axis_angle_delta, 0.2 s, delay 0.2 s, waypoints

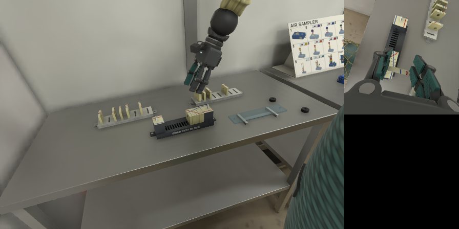R 581 -241 165, 27 39 -88, 82 -57 0, 51. Base. Camera 232 259 457, 57 -59 -57, -76 -64 -10

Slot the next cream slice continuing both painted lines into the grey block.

position: 0.8 5.6 -0.4; rotation: 0.73 0.54 0.41 0.3; gripper: 4.1
base: 0.1 0.0 0.0
